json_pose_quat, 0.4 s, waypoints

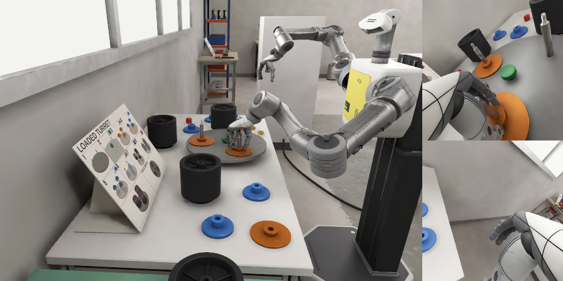R 442 -506 235, 0 0 -100, 63 -78 0, 72, tips 11 7 134, 26 95 135, 7 94 135, -11 43 71. L 606 118 67, -2 -3 -100, -94 35 1, 31, tips 15 -26 134, 27 -73 135, 7 -72 135, -11 -46 60. Base. Camera 645 1282 568, 6 -92 -38, -100 -6 0
{"right": {"position": [0.442, -0.506, 0.235], "rotation": [0.000, -0.943, -0.332, -0.001], "gripper": 0.072, "thumb": [0.011, 0.007, 0.134], "index": [0.026, 0.095, 0.135], "middle": [0.007, 0.094, 0.135], "ring": [-0.011, 0.043, 0.071]}, "left": {"position": [0.606, 0.118, 0.067], "rotation": [0.019, 0.570, -0.821, 0.007], "gripper": 0.031, "thumb": [0.015, -0.026, 0.134], "index": [0.027, -0.073, 0.135], "middle": [0.007, -0.072, 0.135], "ring": [-0.011, -0.046, 0.060]}, "base": [0.000, 0.000, 0.000]}

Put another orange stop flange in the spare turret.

{"right": {"position": [0.443, -0.506, 0.235], "rotation": [0.000, -0.943, -0.332, 0.000], "ring": [-0.011, 0.044, 0.072]}, "left": {"position": [0.605, 0.118, 0.074], "rotation": [0.020, 0.570, -0.821, 0.005], "gripper": 0.033, "thumb": [0.015, -0.025, 0.134], "index": [0.027, -0.074, 0.135], "middle": [0.007, -0.073, 0.135], "ring": [-0.011, -0.046, 0.061]}}
